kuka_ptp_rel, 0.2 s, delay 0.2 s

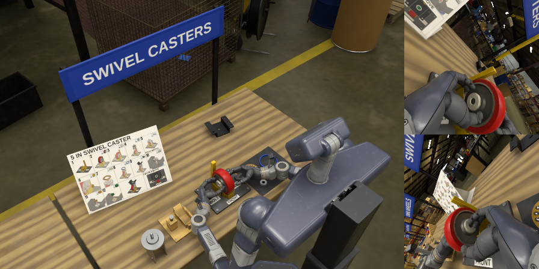R joints 98 30 -124 96 115 -29 3, 423 -26 87, 0 100 -2, 98 0 -21, 48, tips 15 15 124, 24 78 125, 7 78 125, -10 40 66, -22 39 60. L joints 95 23 -110 90 108 -40 6, 454 45 81, 0 -100 -2, -98 0 21, 54, tips 16 -13 124, 24 -80 125, 6 -84 125, -10 -41 62, -22 -40 56. Torso joints 571. Base. Camera -303 736 1472, 55 -43 -72, -63 -78 -1

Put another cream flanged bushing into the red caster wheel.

R: PTP_REL {A1 0.05, A2 0.01, A3 -0.03, A4 0.01, A5 0.03, A6 -0.01, A7 -0.03}
R: GRIP(49.0)
L: PTP_REL {A1 0.61, A2 0.63, A3 0.82, A4 -0.35, A5 0.83, A6 -1.56, A7 -0.45}
L: GRIP(54.4)
L: SET_middle({middle_x 0.0, middle_y 2.4, middle_z -0.1})
